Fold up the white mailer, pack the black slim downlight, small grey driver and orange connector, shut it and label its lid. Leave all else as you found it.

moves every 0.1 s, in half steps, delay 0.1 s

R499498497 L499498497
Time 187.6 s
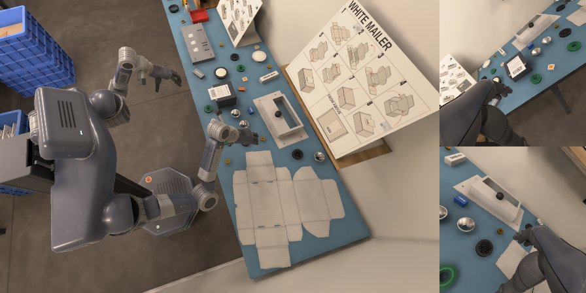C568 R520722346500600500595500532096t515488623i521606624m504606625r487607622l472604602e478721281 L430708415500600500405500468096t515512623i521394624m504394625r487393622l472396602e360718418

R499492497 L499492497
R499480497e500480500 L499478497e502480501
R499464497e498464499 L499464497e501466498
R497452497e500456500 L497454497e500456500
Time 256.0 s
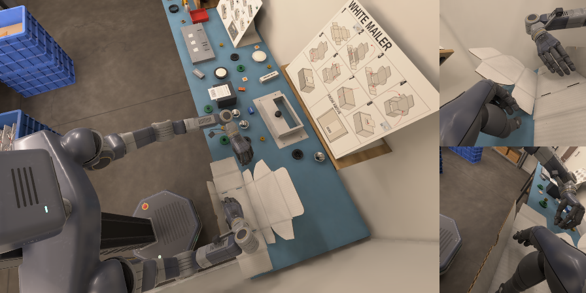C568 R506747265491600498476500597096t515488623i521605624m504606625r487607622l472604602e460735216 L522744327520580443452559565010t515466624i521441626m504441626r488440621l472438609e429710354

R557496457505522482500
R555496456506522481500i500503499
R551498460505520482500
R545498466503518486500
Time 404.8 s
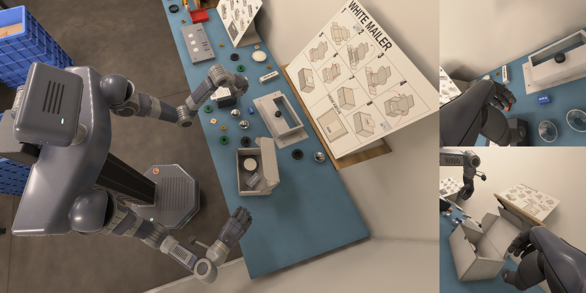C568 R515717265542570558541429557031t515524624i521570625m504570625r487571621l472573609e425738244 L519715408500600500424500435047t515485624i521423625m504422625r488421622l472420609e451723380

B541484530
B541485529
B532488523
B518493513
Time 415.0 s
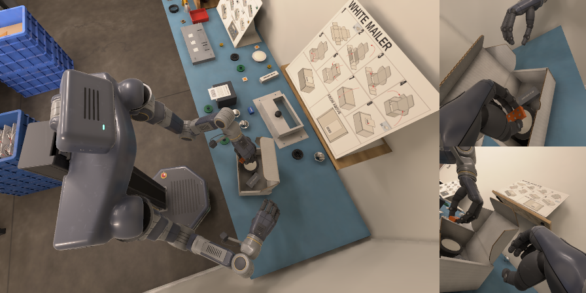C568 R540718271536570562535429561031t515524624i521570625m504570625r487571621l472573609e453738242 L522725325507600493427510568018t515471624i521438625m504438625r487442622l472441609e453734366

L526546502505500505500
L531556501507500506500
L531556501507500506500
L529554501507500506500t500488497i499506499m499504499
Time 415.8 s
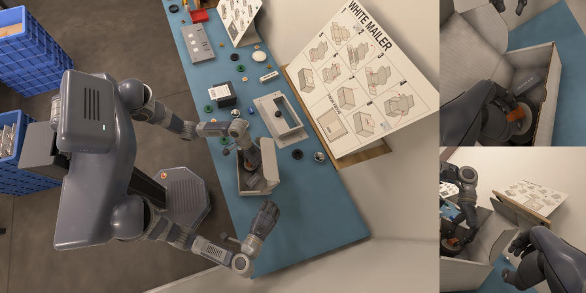C568 R541718271536570562535429561031t515524624i521570625m504570625r487571621l472573609e453738242 L532745325500600500427500569017t515471624i521438626m504438625r487442622l472441609e453734365

Lt500501500i500499500m500499500r500499500l500499500
Lt500502500i500498500m500498500r500497500l500497500
Lt500503500i500496500m500496500r500496500l500496500
Lt500504500i500496500m500496500r500495500l500495500
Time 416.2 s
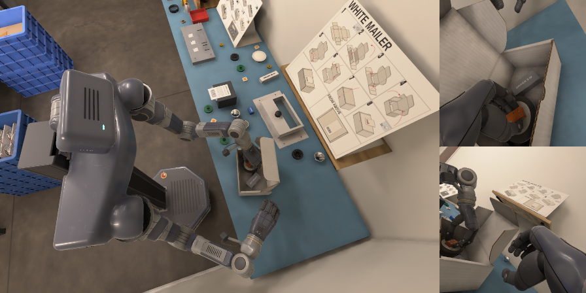C568 R540718271536570562535429561031t515524624i521570625m504570625r487571621l472573609e453738242 L532746325500600500427500569022t515473625i521436626m503436625r487440622l473439609e452734365

Lt500504500i500494500m500494501r500490500l500490500
Ll500490500
hold
hold
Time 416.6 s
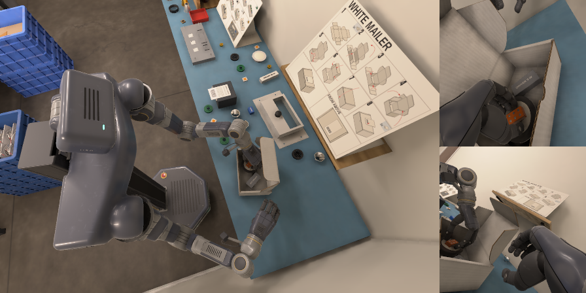C568 R540718271536570562535429561031t515524624i521570625m504570625r487571621l472573609e453738242 L532746325500600500427500569032t515477625i521430626m503430626r487430622l473428609e452734365

hold
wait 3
R510470517509494498500t500495500i500505500m500505500r500505500l500505500 L498476500
R521442532517488498500 L498450501498500500500t500502500i500497500m501497500r500497500l500497500
R526432535519486498500t500493500i500507500m500507500r500507500l500507500 L492440506489504493500t500504500i500496500m501495500r500496500l500496500
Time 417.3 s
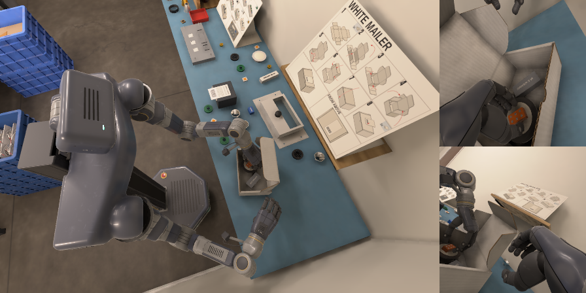C568 R542713274534567566533426559037t515521624i521573625m504573625r487573621l472575609e455738242 L531743325500600500427500569033t515477625i521430626m503430626r487429622l473427609e453734365

R526436535519486498500t500496500i500503500m500503500r500503500l500503500 L485442513479508486500t500502500i500498500m500497500r501498500l500498500
R521442532517486498500t500493500i500506500m500506500r500506500l501505500 L479442519473510483500t500505500i500495500m500495500r501495500l500496500
R516452527513490497500l501504500 L476444523471512483500t500503500i500497500m500498500r500497500l500497500
R508472516509496498500l500504500 L475444527471512483500t500506500i500494500m500495500r500494500l500494500
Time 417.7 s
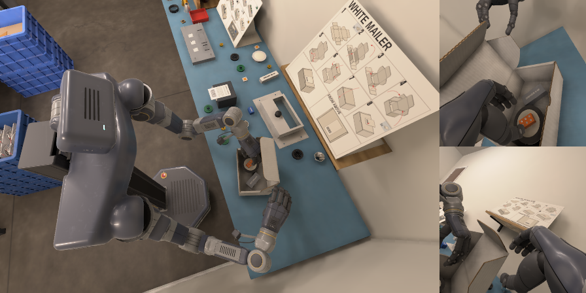C568 R548699282527557578525418551052t515513624i521580625m504580625r487581621l473583609e467732239 L528728328511597481434522572044t515482625i521424626m504423626r488423622l473421609e451735367

L475444533471510483500t500503500i500498500m500498500r500498500l500498500
L477444542473510483500t500505500i500496500m500495500r500496500l500496500
L481446551473512483500r500497500
L495446561471512483500
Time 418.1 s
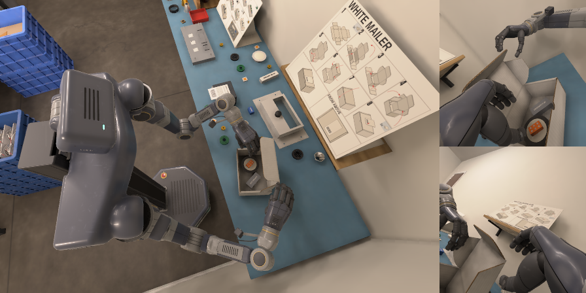C568 R548698283527555579525417550055t515512624i521581625m504581625r487582621l472584609e468732240 L524717335521590462443542570052t515487625i521420626m504419626r488419622l473417609e448736369

L510446566471512483500
L528450561473512483500
L545454550473510485500
R498498500 L557460535473510485500
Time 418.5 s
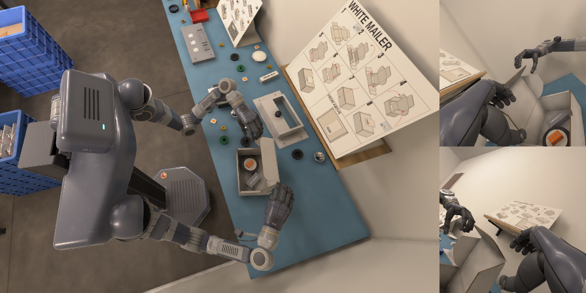C568 R548698283527555579525417550055t515512624i521581625m504581625r487582621l472584609e467732240 L529705347528577442456563563055t515488625i521419626m504418626r488418622l473416609e452733373

L564468518473510483500
L563476503473510483500
L559484496475508484500
L534492494486504490500
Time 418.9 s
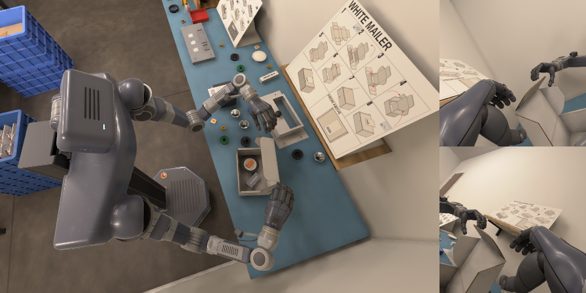C568 R548698283527555579525417550055t515512624i521581625m504581625r487582621l472584609e467732240 L543698350531560426469580551055t515488625i521419626m504418626r488418622l473416609e461727376

L509496498
L498498501500500498500
hold
L498500500500500500500
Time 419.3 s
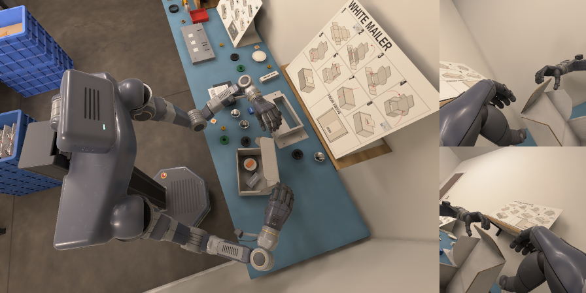C568 R548698283527555579525417550055t515512624i521581625m504581625r487582621l472584609e467732240 L546698350531555423472583549055t515488625i521419626m504418626r488418622l473416609e464725375

hold
hold
L496500499
L496500499
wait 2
R497506522t500499500i500501500m500501500r500501500l500501500 L498504485t500501500i500499500r500499500l500499500
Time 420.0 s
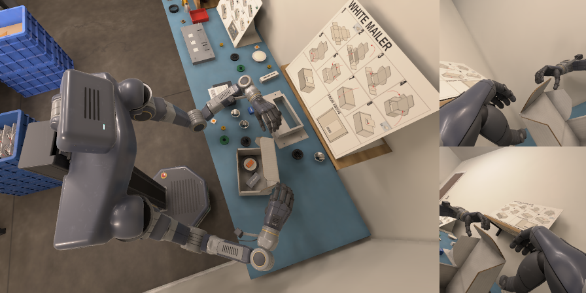C568 R548698283527555579525417550055t515512624i521581625m504581625r487582621l472584609e467732240 L546698349531556423472583548055t515488625i521419626m504418626r488418622l473416609e464725375

R496514542500498498500 L499508471
R495516552 L498510465
R494514548 L498510465
R495508528 L498512465
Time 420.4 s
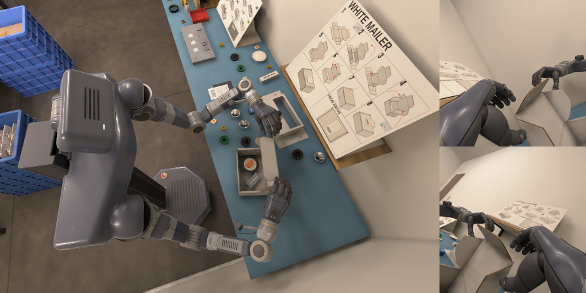C568 R548700290526555579524417550056t515511624i521582625m504582625r487583621l472585609e466733242 L546700344531556423472583549056t515489625i521418626m504418626r488417622l473415609e463727373

R496504509t501500500 L497512468499502498500
R493506502499498494500 L493512480499504494500
R489512501499494489500 L488514491502506490500
R487514501499494489500 L486514499503506488500
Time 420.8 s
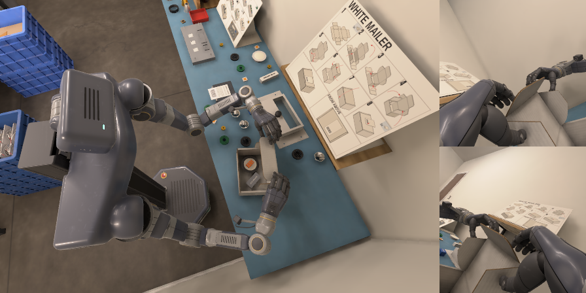C568 R547702294527555579522417550056t515511624i521582625m504582625r487583621l472585609e465734244 L546702338531555422475583549056t515489625i521418626m504418626r488417622l473415609e461728370

R484516500499494487500 L484514500501506486500
R471520501499492477500 L471518499501508478500
R461522501500490467500 L461524499504510468500
R455522499499490463500 L455524499503510464500i500501499
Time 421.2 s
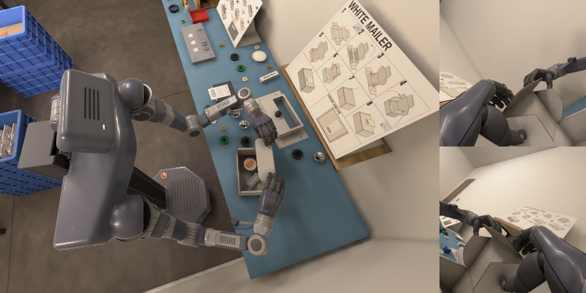C568 R543706294529552580509415552057t515511624i521583625m504582625r487583621l472585609e462736245 L542706338534552422488585551057t515489625i521417626m504418626r488417622l473415609e459730370

R455524499499490463500 L455524497503510464500m500500499
R457528500498492465500t501499501 L457528498503508464500
R459530500498492465500i501499500 L459530498503508464500t501500499
R463534501499494463500 L461534499503506464500
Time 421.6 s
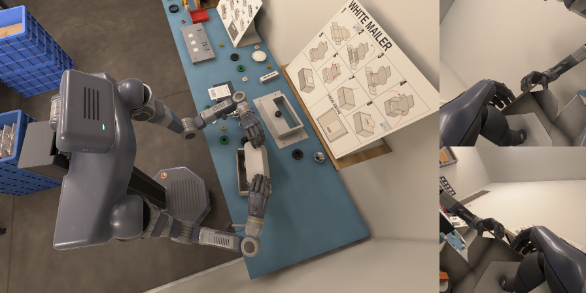C568 R534711294537543582482416552057t515511624i521583625m504583625r487583621l472585609e454739248 L533711337542543420515583553057t515489625i521417625m504417625r488417622l473415609e452734368

R465538502501498463500 L465538500502502466500
R465540500500500465500t500504499i500497500m500499500r500495500l500494500 L465542500500500465500
R467538500500500467500t500507499i499496500m500498500 L468532503500500465500t501499501i500502501
R481524502499500479500i499496500m500497500r500495500l500495500 L480484522501502480500
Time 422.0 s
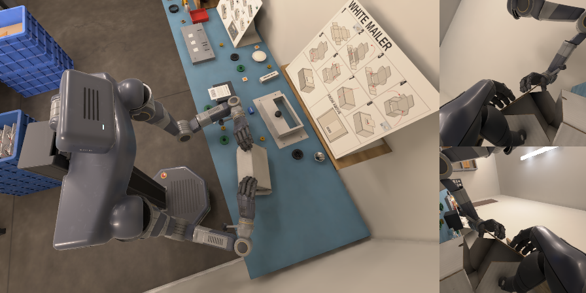C568 R527718293546531583459425551057t515511625i521582625m504583625r487582621l472584609e446741251 L525719337551532420538575554058t515489624i521417625m504416625r488417622l473415609e445737366

R494508501t501506500i500495500m500496500r500496500l500497500 L492440539501500496500t501504501i500497501m500496501r500496500l500496500
Ri500495500m500496500r501499500l500497500 L496446526501490511500t500504500i500495500m500496500
Rt501504500i500495500m500496500l500497500 L495474503503478521500
Ri500495500m500496500l500497500 L494486490504474526500t499502500i500497500m500498500r500498500l500499500
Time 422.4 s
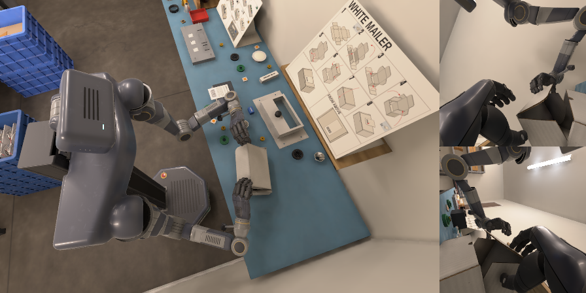C568 R524721294549527583452429551049t515516624i521580625m504580625r487578621l472578609e444742252 L523712343555529422540572556062t516492625i521415626m504414625r488414622l472411609e445737367

Rt500502500i500496500m500497500 L497488489504474526500i500499500
Rt500500499i500498500 L502486492504474526500
Rt500499500 L504482493502474525500
Ri500499500 L506478493502474525500
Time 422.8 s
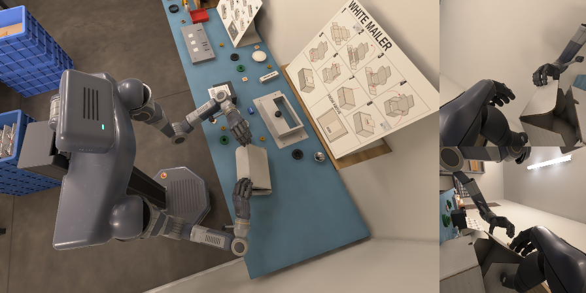C568 R524721293549527583452429551047t515517624i521578626m504580626r488578621l472575609e444742252 L523710341562544435513576564066t515494625i521413626m504412625r488412622l473411609e437740365

L510474492504472526500
Rt500499500 L515472491504472526500
Rm500498500 L517470490502474525500
L520470486504474526500
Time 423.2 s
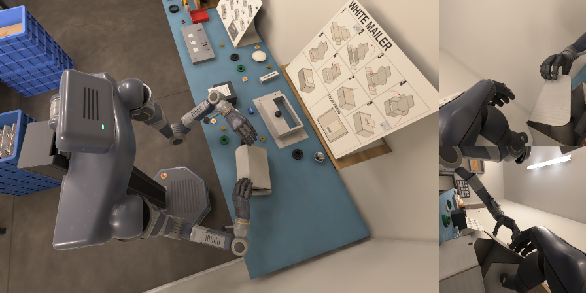C568 R524721293549527583452429551049t515516624i521579626m504580626r488578621l472575609e444742252 L526705340564558450485574566066t515494625i521413626m504412625r488412622l473411609e436740364

L524472485504474526500
L526478478504474526500
L526482471502472527500
L521490466502472525500
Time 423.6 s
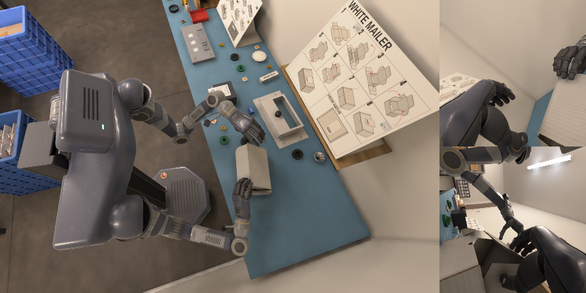C568 R524721293549527583452429551050t515515624i521579626m504580626r488578621l472575609e444742252 L531700337559572464458566562066t515494625i521413626m504412625r488412622l473411609e444738364

L517496463504474526500
Rt500499500 L509500463504474526500
L503504464504472526500
L497506464504472526500
